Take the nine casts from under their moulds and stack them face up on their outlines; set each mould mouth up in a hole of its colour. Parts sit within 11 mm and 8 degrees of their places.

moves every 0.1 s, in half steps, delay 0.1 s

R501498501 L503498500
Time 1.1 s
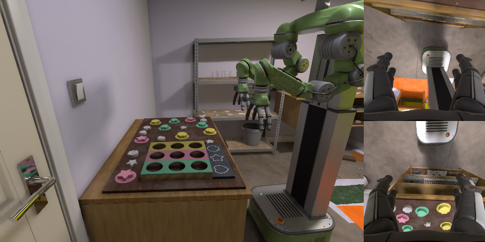C519 R593581545500600500512500401126t518426647i518574647m482574647r482426647e661547567 L589581460500600500488500599126t518574647i518426647m482426647r482574647e661546468

R486500522510498507500 L496498475489498503500
R460500553525492517500 L487500437471494509500
R441498576535490526500 L478498411458490511500
R432494579537490530500 L472494405454488515500
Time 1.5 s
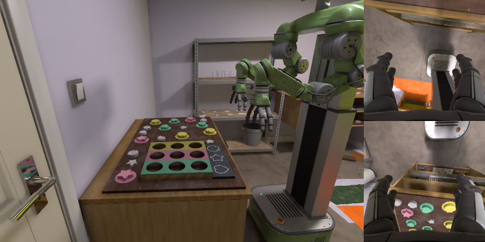C519 R585581554490598514515516402126t518426647i518574647m482574647r482426647e660549567 L586581449496598483484516597126t518574647i518426647m482426647r482574647e660549468

R429490576537490530500e494522497 L466488406454490518500e493528499
R426484574537490530500e499504499 L461484409455492524500e496530499
R423478571536490532500 L457478413456492528500
R422474567534488533500 L453472418456494531500
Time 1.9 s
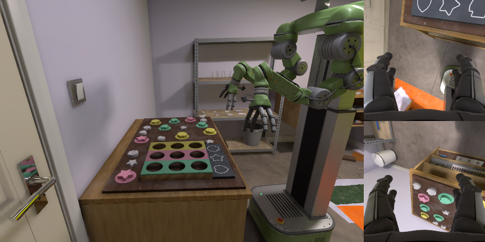C519 R569579570468588537516543411126t518426647i518574647m482574647r482426647e658552566 L578578429484587454473541587126t518574647i518426647m482426647r482574647e658555467

R418470561536486535500 L446466422457498534500
R415468556536486535500 L439464430458500538500
R414462549536484538500 L433460440461504543500
R413458543535482539500 L428454449463510547500
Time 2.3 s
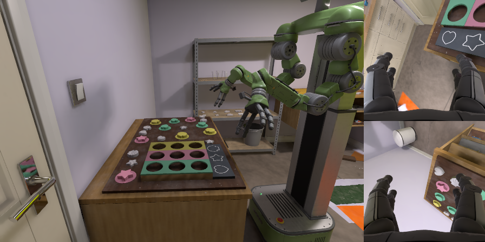C519 R551572583446566552511567426126t518426647i518574647m482574647r482426647e655558566 L565570414465564432460556573126t518574647i518426647m482426647r482574647e656562467

R413456535535478539500 L426452463466514550500
R411454528533476541500 L425452479467520551500
R410452519533472541500 L426456496473526551500
R408454509535468542500 L426460511479532551500
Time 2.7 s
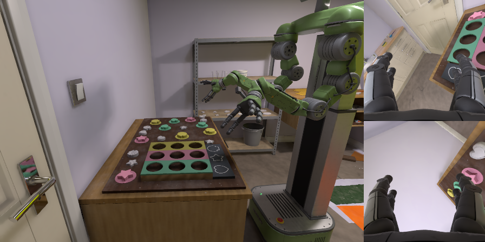C519 R531562589423536553501584446126t518426647i518574647m482574647r482426647e652564566 L548560408439531427449555566126t518574647i518426647m482426647r482574647e657568466

R412460496533462541500 L431468527484536550500
R417468485532458539500 L436474542487540547500
R442476483524466530500 L455484538493534534500
R477488490511482515500 L481492521
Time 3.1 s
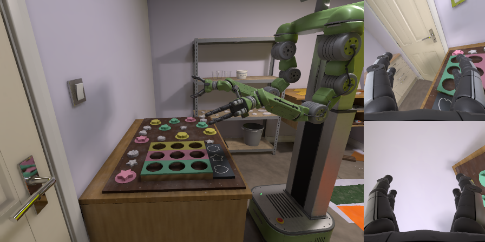C519 R514554587407504536491593464126t518426647i518574647m482574647r482426647e648568567 L534554415418504443451545575126t518574647i518426647m482426647r482574647e659572466

hold
R504498498 L503498503499502501500
hold
R500500500
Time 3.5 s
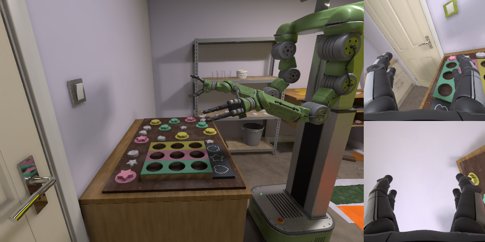C519 R514553587406502534490593465126t518426647i518574647m482574647r482426647e648568567 L534554416416502445452544576126t518574647i518426647m482426647r482574647e659572466

L500494500499500501500
L501478501492502506500
L500454508478504513500
L498430520466508518500e499502499
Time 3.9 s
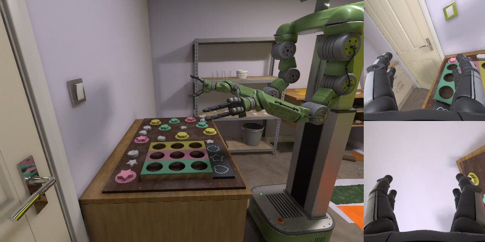C519 R513554587406502534490593465126t518426647i518574647m482574647r482426647e648568567 L533549416416495446451547573126t518574647i518426647m482426647r482574647e659572466

L494412540453514520500e497500497
L491408564443522519500e497498497
L485424591437530513500e499500499
L481454612435536504500
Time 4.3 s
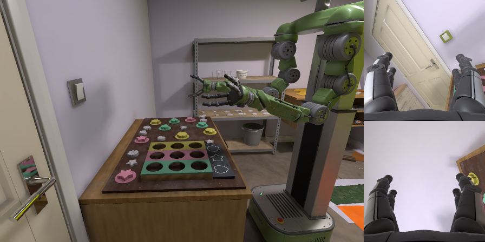C519 R513554587406502534490593465126t518426647i518574647m482574647r482426647e648568567 L531531430412467467453567558126t518574647i518426647m482426647r482574647e659572466

L478490617436538491500e499500499
L479524610441538479500e499504499
L481556593447534469500e497504497
R503498500 L485566567459524468500e499502499
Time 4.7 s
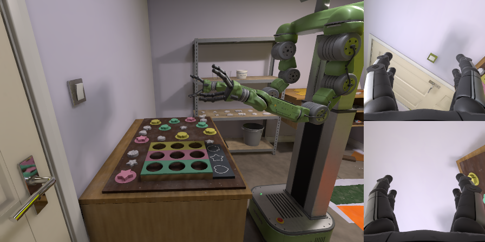C519 R513554587406502534490593465126t518426647i518574647m482574647r482426647e648568567 L526534453404472504475591534126t518574647i518426647m482426647r482574647e659572466

L492558542470516473500e499500499
L498540523480510480500e499500499
L500520508
hold
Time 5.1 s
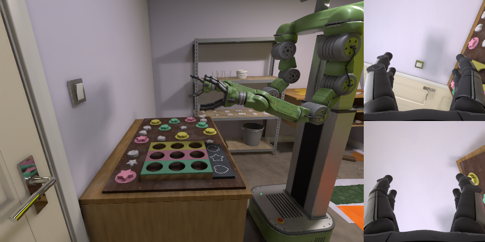C519 R513554587406502534490593465126t518426647i518574647m482574647r482426647e648568567 L525544459402487514490597521126t518574647i518426647m482426647r482574647e659572466

hold
L503498500
hold
hold
L506496500
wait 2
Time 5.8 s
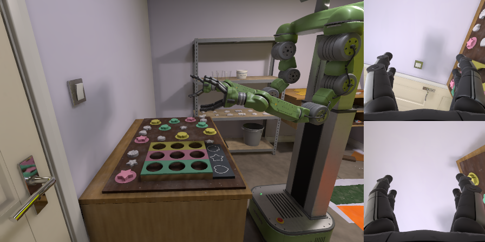C519 R513554587406502534490593465126t518426647i518574647m482574647r482426647e648568567 L525544459402487514490597521126t518574647i518426647m482426647r482574647e659572466

hold
R503498500501500501500
R501488499506498505500
R500466492513496512500
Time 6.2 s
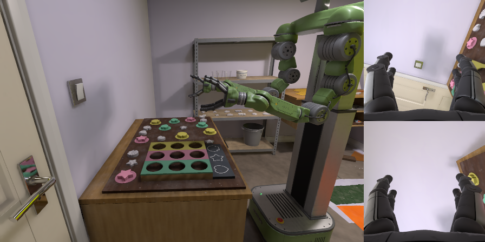C519 R513553586406500533489594467126t518426647i518574647m482574647r482426647e648569567 L525544459402487514490597521126t518574647i518426647m482426647r482574647e659572466

R499440480524492521500e497498500
R501420460534484528500e500496500
R502418435546474530500e500498500
R503430409552466525500e499502501
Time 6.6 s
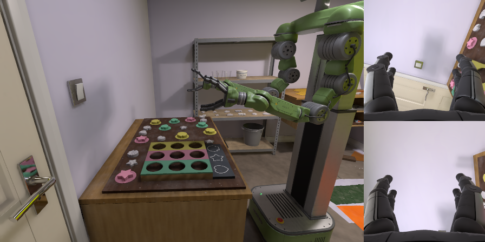C519 R513538578405477520474596487126t518426647i518574647m482574647r482426647e648568567 L525544459402487514490597521126t518574647i518426647m482426647r482574647e659572466

R505456389556460518500e497502500
R506488382558458507500e497500500
R506524388558458493500e499500501
R508554408553464483500e499502501
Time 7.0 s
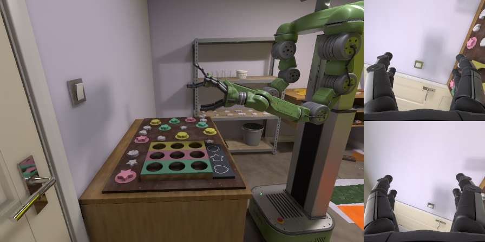C519 R513535554406472482469593518126t518426647i518574647m482574647r482426647e648568567 L525544459402487514490597521126t518574647i518426647m482426647r482574647e659572466

R509562433544472481500e499502501
R507556456533482481500e497500500
R504538477520490486500
R504518493509494492500
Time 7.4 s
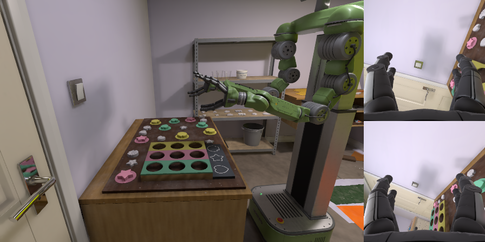C519 R514546543407491464477590536126t518426647i518574647m482574647r482426647e648568567 L525544459402487514490597521126t518574647i518426647m482426647r482574647e659572466

R503504500
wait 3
R503498500
R504496501
hold
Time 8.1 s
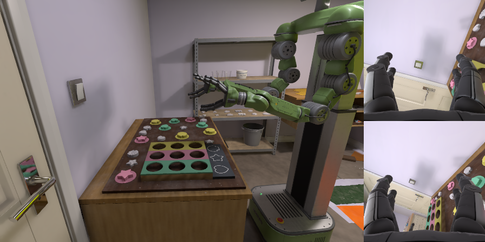C519 R514547542407492463478590537126t518426647i518574647m482574647r482426647e648568567 L525544459402487514490597521126t518574647i518426647m482426647r482574647e659572466

hold
R503498500
hold
R503500500 L501500501499500499500t500498500i500502500m500502500r500498500
R509520502511500491500 L505520507499502486500t500493500i500507500m500507500r500493500
R516548506527498479500 L508546512500506470500t500488500i500512500m500512500r500488500
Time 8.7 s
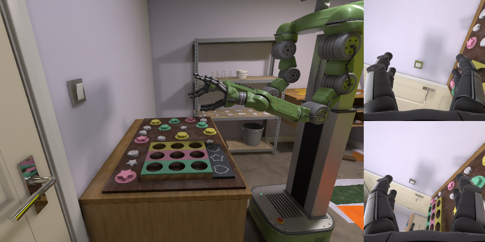C519 R515547542407493463478590538126t518426647i518574647m482574647r482426647e649567567 L525544459402489514492598521126t518572647i518428647m482428647r482572647e660571466

R523572510541496469500 L511568515498508458500t500489500i500511500m500511500r500489500
R525584511545494465500 L511580518496508448500t500491500i500511500m500511500r500489500
R526588513547490462500 L510586519495506442500t500494500i500511500m500511500r500489500
R525588511549488460500 L510586519494506441500t500496500i500511500m500511500r500489500
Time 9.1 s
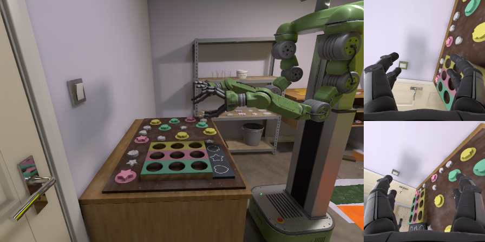C519 R519564544411524462495579562126t518426647i518574647m482574647r482426647e651564567 L527560463404520519524595518101t518559647i518442647m482442647r482558647e659567466

R523582513549484460500 L508586518493506442500t500495500i500511500m500511500r500489500
R523576510547482462500 L507580519493506442500t500493500i500511500m500511500r500489500
R525568511546478461500 L508574521491506441500t500492500i500511500m500511500r500489500
R525562509544476459500 L508568521490506443500t500491500i500511500m500511500r500489500
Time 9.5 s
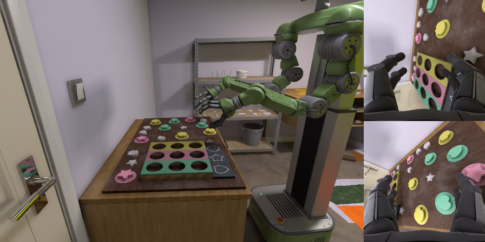C519 R524582547427559467505553585126t518426647i518574647m482574647r482426647e645560567 L528579467421558521561578512080t518551647i518456647m482456647r482544647e650561466

R523552510542474459500 L508560521487506443500t500491500i500512500m500512500r500488500
R523548510540474458500 L507552522487504443500t500491500i500505500m500505500r500495500
R523536510537472458500 L507544522484504443500t500492500i500505500m500505500r500495500
R523530510536470457500 L507536522483504444500t500489500
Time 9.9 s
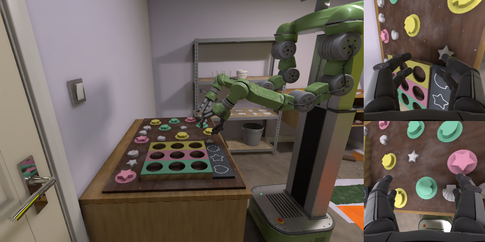C519 R530594549453586478499525597126t518426647i518574647m482574647r482426647e633554566 L530593471452586516588548504058t518540647i518466647m482466647r482534647e634552467

R522518509534468456500 L507526522483504447500t500497500i500507499m500507499r500493499
R523508507532468456500 L507516522483502450500t500499500i500501500m500501500r500498500
R520500507526472462500 L508510518483502456500t500497500
R519494506521476468500 L506506514485502465500r500502500
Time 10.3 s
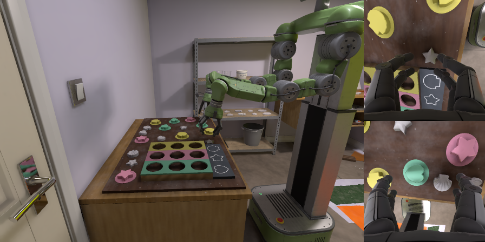C519 R535598551486599492481505598126t518426647i518574647m482574647r482426647e619545563 L532599476487599505599513498048t518535647i518470647m482470647r482529647e616539471

R513492504513484477500 L506506508492502479500
R509494502507492490500 L504504504
R506498500503498497500 L504504501
hold
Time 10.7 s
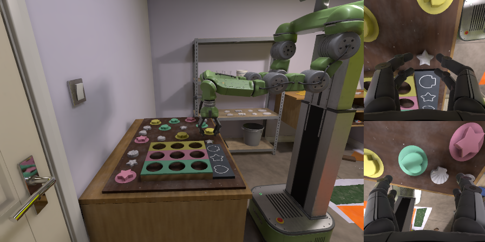C519 R537598553500600500471500596126t518426647i518574647m482574647r482426647e614541562 L533600477500600500600500497046t518531647i518469647m482469647r482531647e610535473

hold
hold
hold
hold
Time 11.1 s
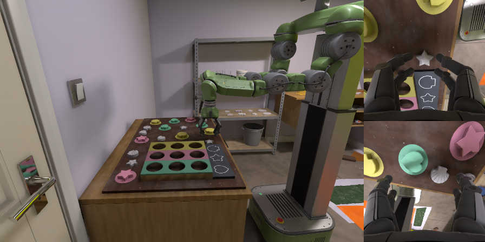C519 R537597552500600500472500596126t518426647i518574647m482574647r482426647e614541562 L533600477500600500600500497046t518531647i518469647m482469647r482531647e610535473

L504516496
L505534491
L505542491
R503498500 L503536494
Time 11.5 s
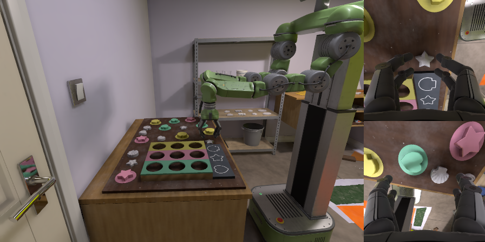C519 R537598552500600500472500596126t518426647i518574647m482574647r482426647e614541562 L533605476500600500600500497046t518531647i518469647m482469647r482531647e610537472

L503528497e497516500
L504518498e497512500
L503508500e497506500
Le497498500
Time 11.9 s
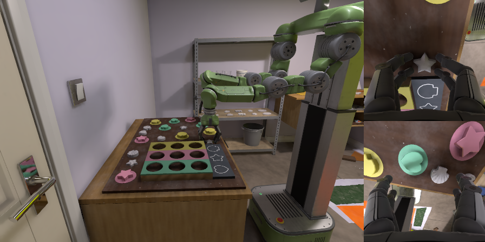C519 R537598552500600500472500596126t518426647i518574647m482574647r482426647e614541562 L533611475500600500600500497046t518531647i518469647m482469647r482531647e610540472

hold
hold
Rt500505500i500495500m500495500r500505500 Lt500493500i500506500m500506500r500494500
Rt500511500i500489500m500489500r500511500 Lt500488500i500512500m500512500r500489500
Rt500511500i500489500m500489500r500511500 Lt500487500i500513500m500513500r500488500
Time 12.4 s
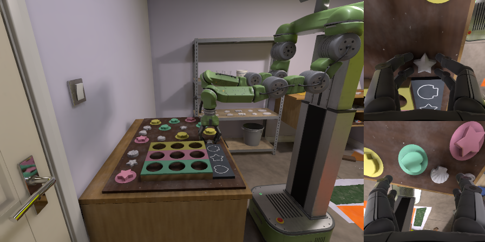C519 R537597552500600500472500596125t518429647i518570647m482570647r482430647e614541562 L533611475500600500600500497039t518527647i518472647m482472647r482528647e610540472

Rt500509500i500489500m500489500r500511500 Lt500487500i500513500m500513500r500488500
Rt500507500i500489500m500489500r500511500 Lt500494500i500506500m500502500r500498500
Rt500505500i500489500m500489500r500511500 Lt500495499i500506499m500501498r500500499
Rt500505500i500489500m500489500r500511500 Lm500508498r500493498
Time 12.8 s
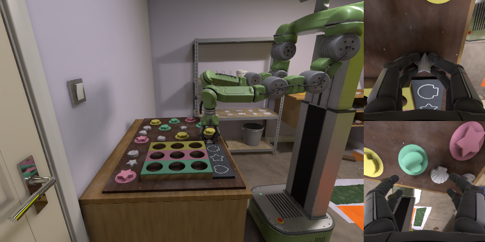C519 R537597552500600500472500596097t518442647i518556647m482556647r482444647e614541562 L533611475500600500600500497013t518513647i518485647m482478648r482522648e610540472

Rt500506500i500489500m500489500r500511500 Lt500494498i500508497m500514496r500488497
Rt500508500i500489500m500489500r500511500 L503498500t500492496i500511495m500518494r500483495
Rt500509500i500489500m500489500r500511500 Lt500492496i500510495m500519493r500483494
Rt500509500i500496500m500496500r500504500 Lt500493497i500509496r500483494
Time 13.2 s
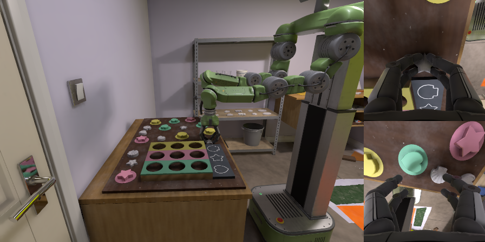C519 R537598552500600500472500596076t518450647i518542647m482542647r482458647e614541562 L533611475500600500600500497004t518510646i518490645m482479647r482521647e610540472

Rt500509500i500495500m500495500r500505500 Lt500495498i500506498m500516495r500485495
Rt500508500 Lt500497499i500504499m500514496r500487496
Rt500500499i500495499m500495499r500505499
Rt500503499i500491498m500491498r500509498
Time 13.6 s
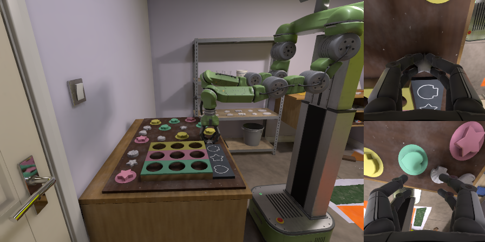C519 R537597552500600500472500596060t518461647i518537647m482537647r482463647e614541562 L533611475500600500600500497005t519510646i518489645m482479647r482521647e610540472

Rt500501500i500499500m500499500r500501500
R502498507500490500500t500506500i500496500m500496500r500504500 L503486497
R498498520500472500500t500502500i500504501m500504501r500496501 L503462494500504500500
R498498533500456500500 L505450483500514500500m500515495
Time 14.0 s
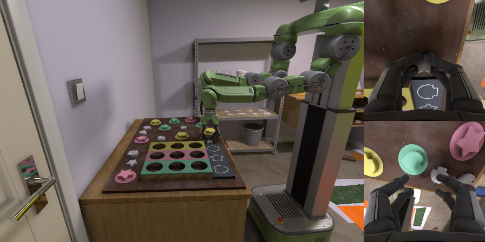C519 R537598553500600500467500594052t518464647i518532646m482532646r482468646e614542562 L533609475500600500600500496005t519510646i518489645m482479648r482521647e611539472

R495498541500446500500i500504500m500504500r500496500 L507458466500526500500
R495498544500442500500 L510474450500538500500
R494498546500440500500 L508484440500546500500
R495500544500440500500 L509492436499548499500t500496498i500506498m500517494r500485495
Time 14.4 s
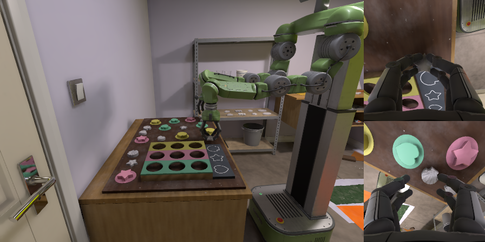C519 R536597562500600500433500575056t518463646i518536647m482536647r482464647e612543566 L534602467500600500597500475005t519510646i518489645m482479647r482521647e612538468

R494498546500438500500 L509496433499550499500t500495498i500507497m500518494r500484495
R494498546501438501500 L509500433500550500500t500494498i500508497m500519494r500483494
R496498547501440501500 L508498434500550500500
R497500546500440500500 L509498436500550500500m500519493
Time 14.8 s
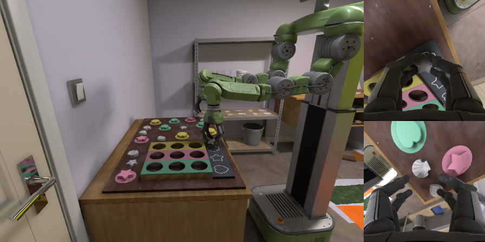C519 R534597571500600500408500539056t518463646i518536646m482536646r482464646e611544570 L535601453500600500582500443004t519510646i518490645m482479647r482521647e612540461

R495500544500438500500 L509498436500550500500
R495500544500440500500 L509498436497548500500
R495502541500444500500 L509498439497548500500
R496506537501450501500 L510498444500544500500
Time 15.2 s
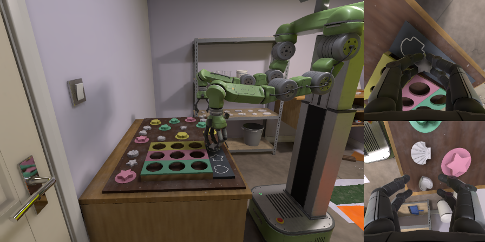C519 R533598581500600499400500496056t518463646i518536646m482536646r482464646e609545574 L536601440500600499557499418004t519510646i518490645m482479647r482521647e612541456

R497510530501458501500 L507498453500536500500
R498512520500472500500 L505496464499526501500
R500510508 L503498481499514501500
R503506503 L504498493500506500500t500497499i500503499m500515495r500487496
